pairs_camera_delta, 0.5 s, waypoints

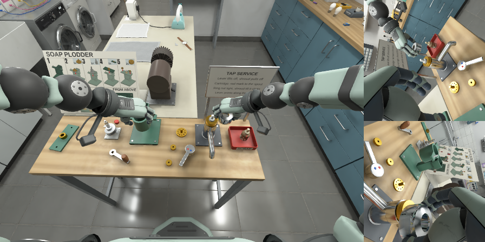R 163 -16 594, 7 35 93, -96 -24 16, 48, tips 13 9 104, 20 70 105, 5 70 105, -9 36 47. L -128 1 481, -7 35 94, -97 19 -14, 40, tips 13 -13 105, 20 -65 105, 5 -66 105, -8 -33 55. Base. Head 0 53. Camera 645, 0 -60 -80

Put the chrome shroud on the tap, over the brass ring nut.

R: position x=-39 y=-12 z=+32 rotation rx=+0.1 ry=-0.1 rz=+0.1 grip=-14 thumb thumb_x=+1 thumb_y=+22 thumb_z=-4 index index_x=-1 index_y=-11 index_z=-1 middle middle_x=+0 middle_y=-12 middle_z=-3 ring ring_x=+0 ring_y=+0 ring_z=+1 | L: position x=-1 y=+0 z=+1 rotation rx=-0.1 ry=+0.0 rz=+0.0 grip=+1 thumb thumb_x=+0 thumb_y=+1 thumb_z=+0 middle middle_x=+0 middle_y=+0 middle_z=+0 ring ring_x=+0 ring_y=+0 ring_z=+0 | base forward=+0 left=+0 turn_left=+0.0
